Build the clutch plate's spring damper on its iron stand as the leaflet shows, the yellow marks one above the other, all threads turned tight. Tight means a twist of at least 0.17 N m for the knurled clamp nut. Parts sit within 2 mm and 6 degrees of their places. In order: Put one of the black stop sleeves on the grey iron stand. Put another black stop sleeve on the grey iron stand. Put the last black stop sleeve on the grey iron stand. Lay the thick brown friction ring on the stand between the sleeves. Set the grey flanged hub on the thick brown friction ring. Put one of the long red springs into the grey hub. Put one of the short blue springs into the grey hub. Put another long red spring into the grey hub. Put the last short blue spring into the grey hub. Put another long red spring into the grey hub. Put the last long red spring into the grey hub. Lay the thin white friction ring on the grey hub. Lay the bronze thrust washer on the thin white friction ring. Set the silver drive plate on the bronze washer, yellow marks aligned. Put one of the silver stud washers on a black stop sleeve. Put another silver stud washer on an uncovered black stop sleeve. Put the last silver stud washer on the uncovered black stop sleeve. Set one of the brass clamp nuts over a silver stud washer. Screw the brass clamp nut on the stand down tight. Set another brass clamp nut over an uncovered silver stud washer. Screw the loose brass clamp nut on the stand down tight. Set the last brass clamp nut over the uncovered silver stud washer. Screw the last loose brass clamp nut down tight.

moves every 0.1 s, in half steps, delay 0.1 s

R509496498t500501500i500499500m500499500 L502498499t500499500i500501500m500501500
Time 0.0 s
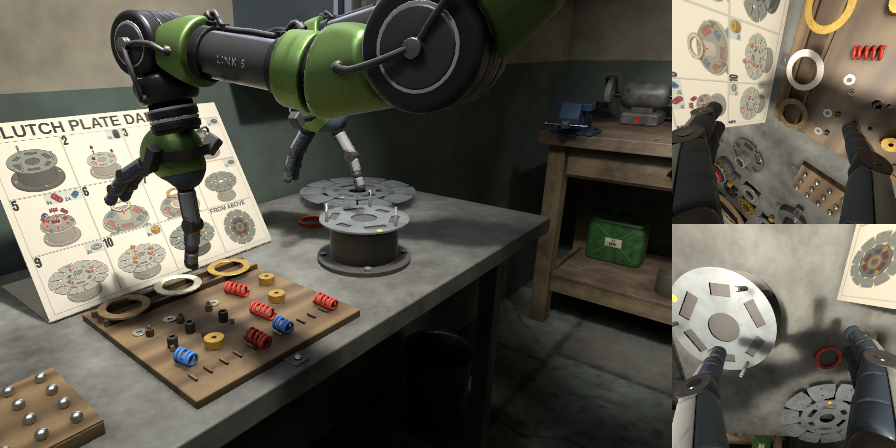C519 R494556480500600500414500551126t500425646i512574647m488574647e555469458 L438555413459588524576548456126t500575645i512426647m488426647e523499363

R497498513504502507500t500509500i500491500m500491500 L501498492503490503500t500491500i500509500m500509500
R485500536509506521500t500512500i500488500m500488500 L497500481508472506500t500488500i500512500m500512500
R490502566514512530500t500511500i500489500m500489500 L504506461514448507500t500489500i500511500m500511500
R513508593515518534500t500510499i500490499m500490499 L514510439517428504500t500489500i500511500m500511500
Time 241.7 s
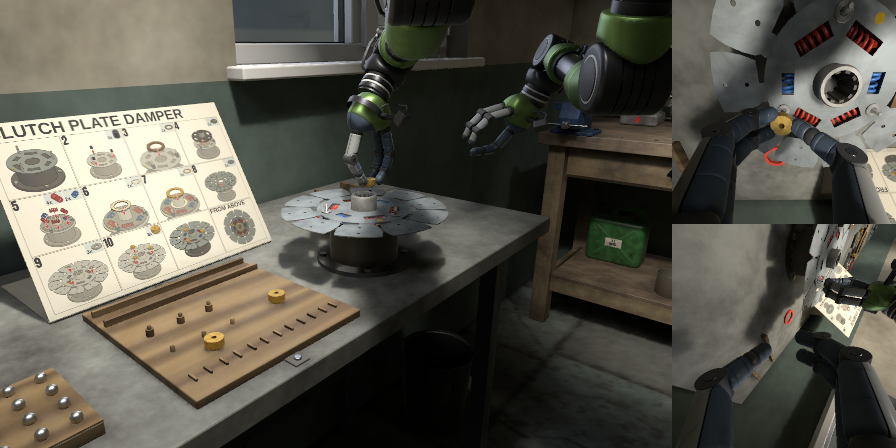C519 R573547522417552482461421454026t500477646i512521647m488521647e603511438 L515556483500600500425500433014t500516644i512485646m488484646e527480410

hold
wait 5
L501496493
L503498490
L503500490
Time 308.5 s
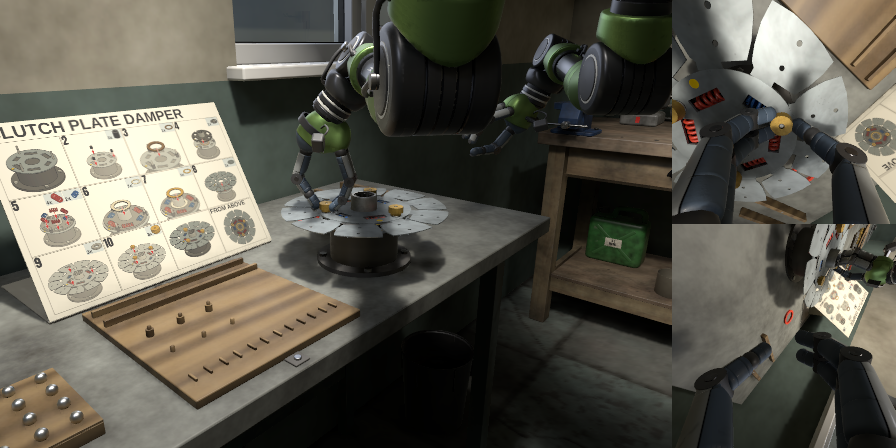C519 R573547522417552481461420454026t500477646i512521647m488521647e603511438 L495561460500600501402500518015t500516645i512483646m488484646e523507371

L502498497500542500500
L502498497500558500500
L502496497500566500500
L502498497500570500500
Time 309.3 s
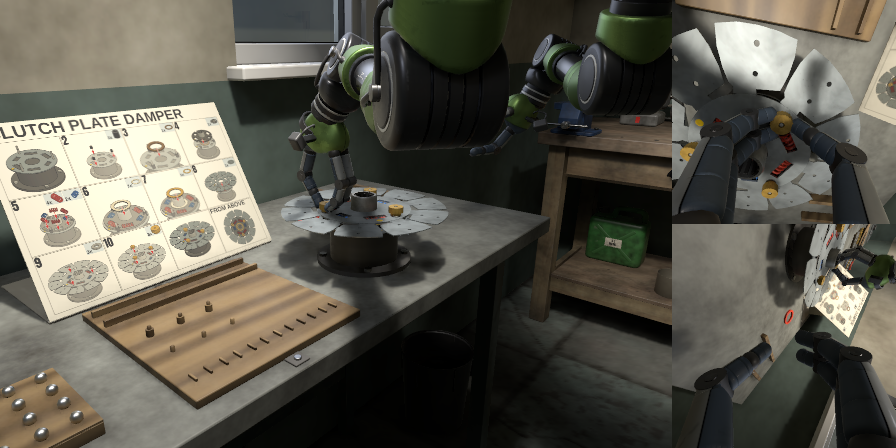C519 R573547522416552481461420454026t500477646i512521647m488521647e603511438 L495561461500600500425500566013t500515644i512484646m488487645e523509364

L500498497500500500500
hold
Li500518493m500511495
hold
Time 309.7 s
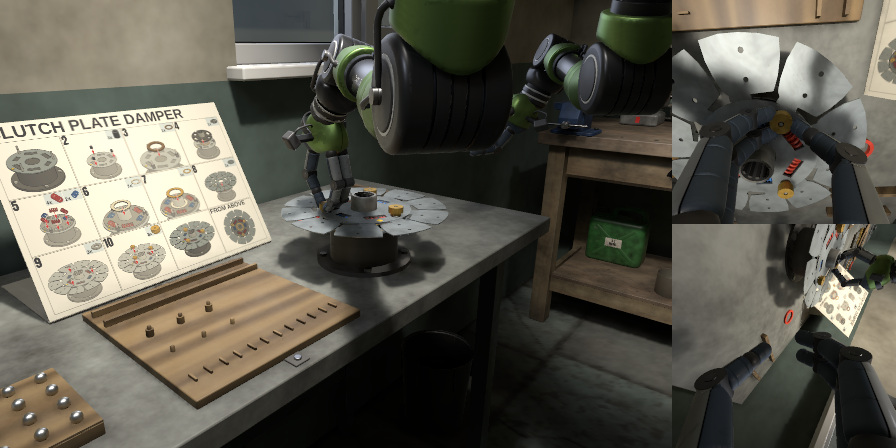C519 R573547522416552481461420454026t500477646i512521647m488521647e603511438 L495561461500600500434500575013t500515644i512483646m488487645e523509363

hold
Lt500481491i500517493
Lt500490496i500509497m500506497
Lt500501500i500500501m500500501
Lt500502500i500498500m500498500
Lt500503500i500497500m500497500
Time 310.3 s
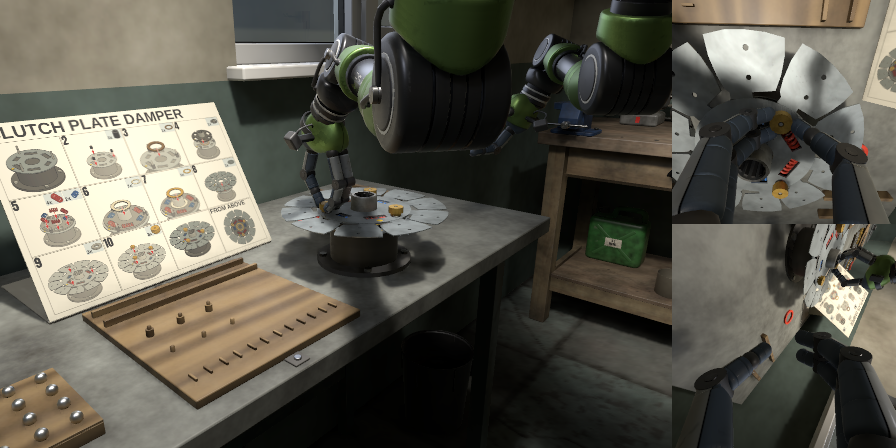C519 R573547522417552481461420454026t500477646i512521647m488521647e603511438 L495561461500600500431500572015t500516645i512482647m488486646e523509363

Lt500503500i500497500m500496500
Lt500506500i500495500m500493500
Li500497500m500492500
hold
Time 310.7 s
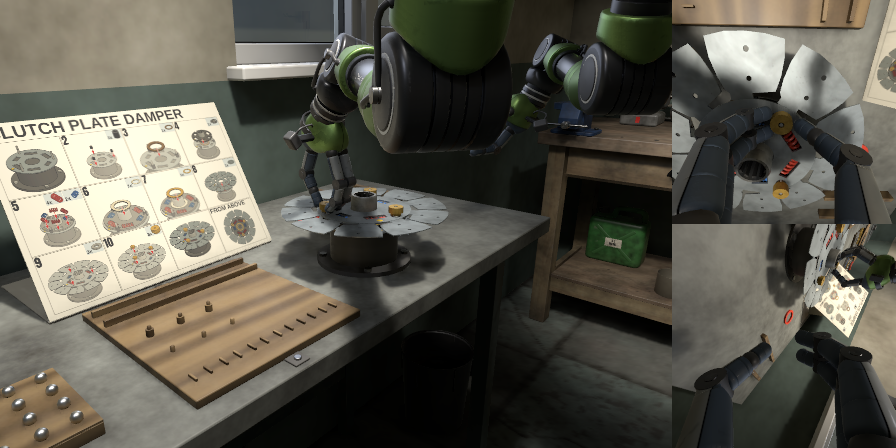C519 R573547522417552481461420454026t500477646i512521647m488521647e603511438 L495561461500600500431500573023t500520645i512479647m488482646e523509363

Lt500502501m500497501
hold
L501484496
L501460496m500501500
L503436480
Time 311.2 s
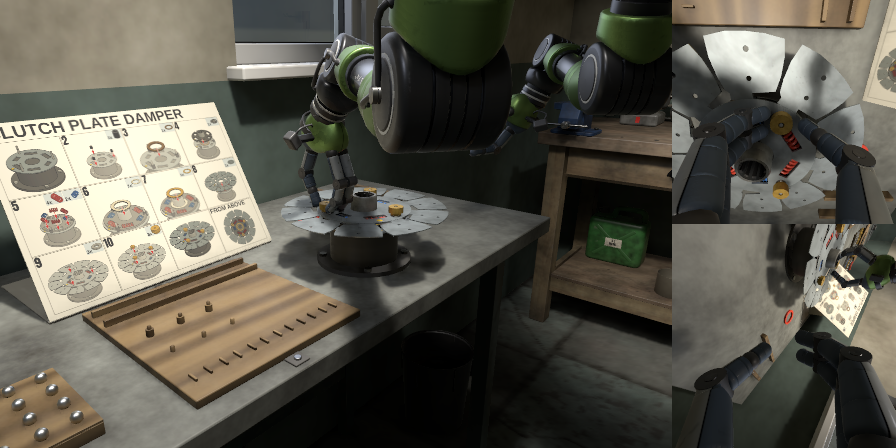C519 R573547522417552481461420454026t500477646i512521647m488521647e603511438 L495561461500600500431500573031t500524646i512477646m488476647e523509363

L507422457
L510428426
L515440402
L517454388
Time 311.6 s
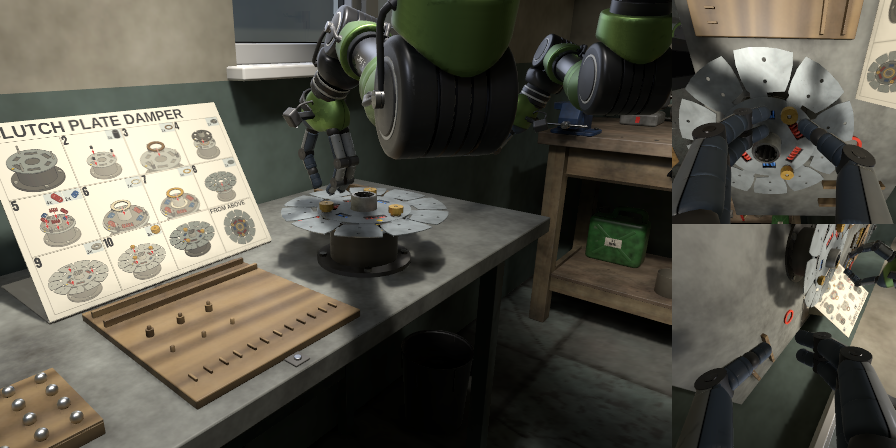C519 R573547522417552481461420454026t500477646i512521647m488521647e603511438 L496550456500600500431500573031t500524646i512477646m488476647e523510359

L519464387
L515472404
L509480431
L505488458
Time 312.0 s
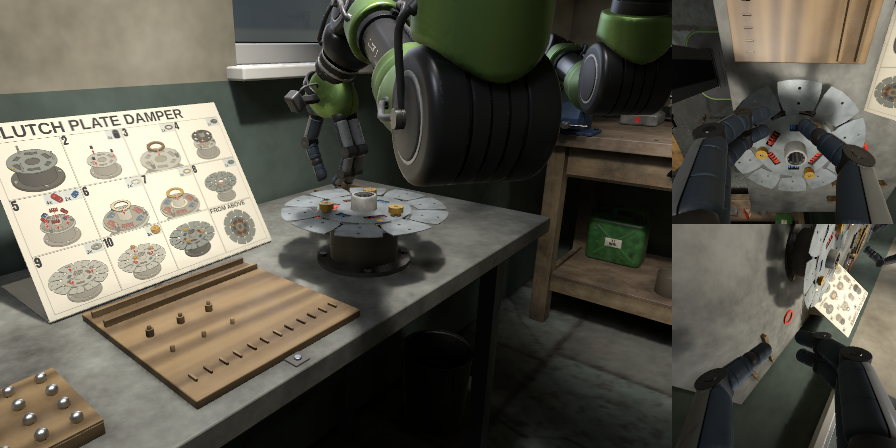C519 R573547522416552481461420454026t500477646i512521647m488521647e603511438 L499544439500600500431500573031t500524646i512477646m488476647e526512345

L503494477
hold
L501498493
hold
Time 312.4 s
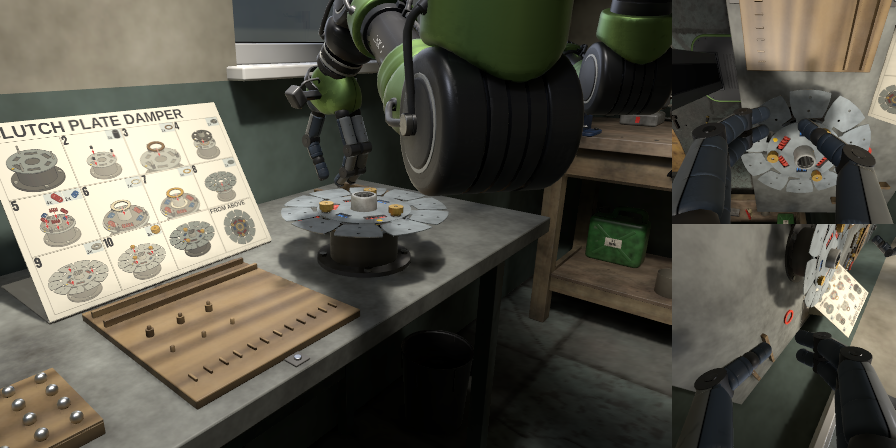C519 R573547522417552481461420454026t500477646i512521647m488521647e603511438 L499542434500600500431500573031t500524646i512477646m488476647e527512340

hold
hold
hold
hold
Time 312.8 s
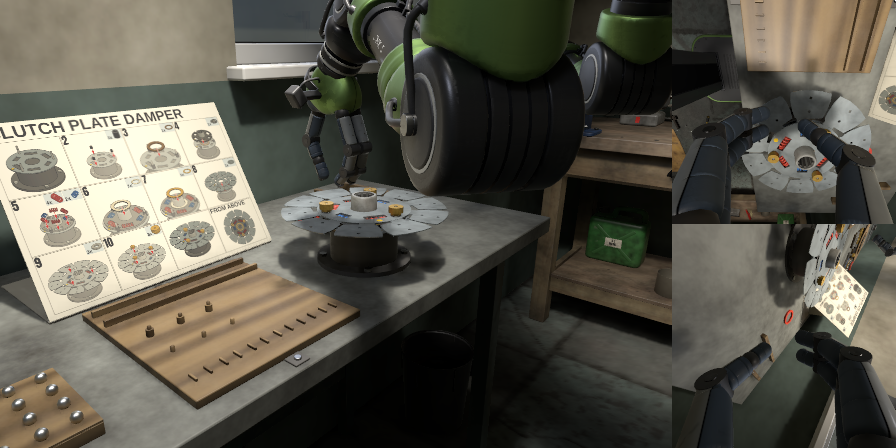C519 R573547522417552481461420454026t500477646i512521647m488521647e603511438 L499542434500600500431500573031t500524646i512477646m488476647e527512340

hold
hold
hold
hold
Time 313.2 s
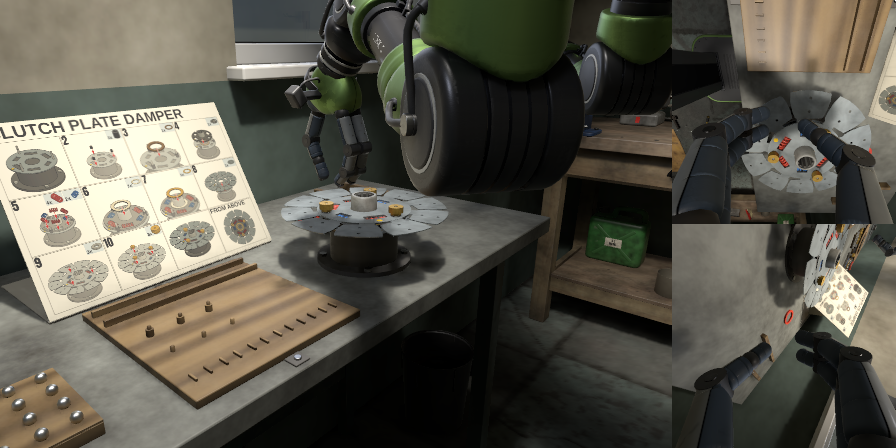C519 R573547522417552481461420454026t500477646i512521647m488521647e603511438 L499542434500600500431500573031t500524646i512477646m488476647e527512340

done
